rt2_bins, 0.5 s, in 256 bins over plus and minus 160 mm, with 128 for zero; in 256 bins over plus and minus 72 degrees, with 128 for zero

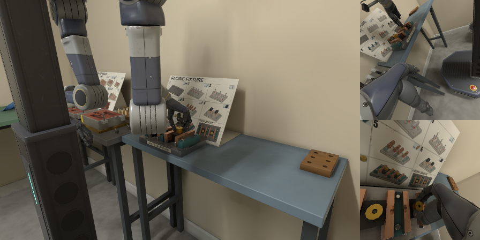R 354 -32 904, 0 0 -100, 84 -54 0, 20, tips 15 29 124, 23 64 125, 6 64 125, -10 43 55, -22 42 51. L 52 321 837, 0 0 -100, -70 71 0, 96, tips 15 12 123, 21 -106 124, 4 -106 125, -13 -107 122, -28 -104 102. Base. Camera -251 -640 1203, 68 67 -30, 69 -72 -4

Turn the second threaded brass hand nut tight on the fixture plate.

0 127 128 127 128 128 203 178 127 118 130 129 134 129 128 135 129 128 128 128 128 128 128 128 128 128 128 128 128 0 128 128 128 128 128 128 128 128 128 128 128 128 128 128 128 128 128 128
